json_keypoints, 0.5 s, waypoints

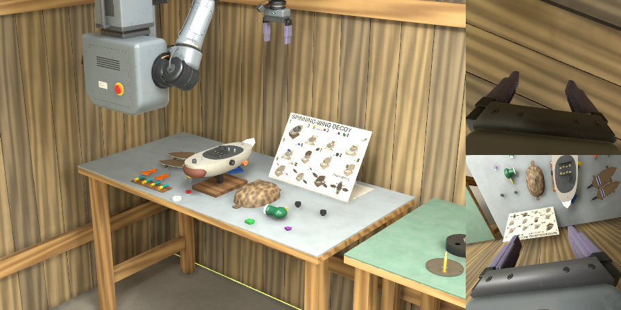R 529 -291 1426, 0 0 -100, 0 100 0, 94. L 764 540 1203, 91 37 -21, 14 23 96, 94. Base. Camera -1668 -2050 1941, 70 63 -34, 67 -74 -1
{"right": {"points": [529.4, -290.5, 1545.8, 529.5, -347.5, 1425.8, 529.5, -233.5, 1425.8]}, "left": {"points": [655.0, 496.3, 1228.6, 771.3, 553.3, 1257.9, 755.9, 527.5, 1148.0]}, "base": [0.0, 0.0, 0.000]}

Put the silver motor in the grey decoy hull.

{"right": {"points": [529.4, -290.7, 1546.1, 529.6, -347.8, 1426.1, 529.5, -233.8, 1426.1]}, "left": {"points": [654.8, 495.3, 1227.5, 785.5, 510.2, 1246.3, 741.8, 568.3, 1158.5]}}
